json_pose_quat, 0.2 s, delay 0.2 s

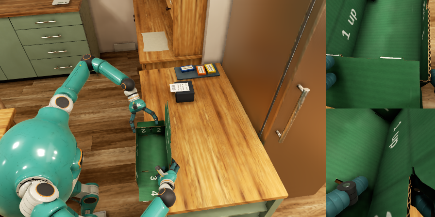R 571 -59 878, 15 87 -46, 84 14 53, 30, tips 0 -24 144, 12 24 146, -12 24 147. L 489 167 928, 27 -65 -71, -95 -5 -32, 112, tips 0 66 145, 12 -63 147, -12 -63 147. Base. Camera 490 -683 1898, 8 70 -71, 99 -14 -3
{"right": {"position": [0.571, -0.059, 0.878], "rotation": [0.193, -0.445, -0.730, -0.482], "gripper": 0.030, "thumb": [0.000, -0.024, 0.144], "index": [0.012, 0.024, 0.146], "middle": [-0.012, 0.024, 0.147]}, "left": {"position": [0.489, 0.167, 0.928], "rotation": [0.132, 0.630, -0.676, 0.358], "gripper": 0.112, "thumb": [0.000, 0.066, 0.145], "index": [0.012, -0.063, 0.147], "middle": [-0.012, -0.063, 0.147]}, "base": [0.000, 0.000, 0.000]}

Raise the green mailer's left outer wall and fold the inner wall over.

{"right": {"position": [0.570, -0.059, 0.868], "rotation": [0.191, -0.446, -0.732, -0.478], "gripper": 0.043, "thumb": [0.000, -0.038, 0.148], "index": [0.012, 0.022, 0.146]}, "left": {"position": [0.492, 0.161, 0.922], "rotation": [0.155, 0.622, -0.704, 0.307], "gripper": 0.109, "thumb": [0.000, 0.062, 0.146]}}
